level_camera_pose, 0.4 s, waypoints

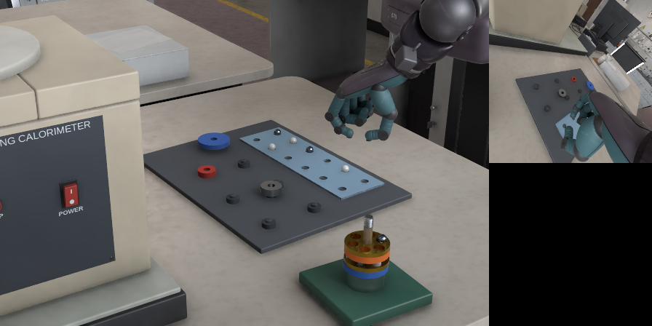R 175 505 1146, 1 100 0, -90 1 44, 8, tips 17 30 107, 18 64 108, 6 44 74, -10 40 66, -22 39 59. Base. Camera 631, 0 43 90, 100 1 0
R544626537501600500410501544008t500500500i500500500m500500500r500500500l500500500 B500500500

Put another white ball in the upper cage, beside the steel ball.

R543637563500600500404500529008
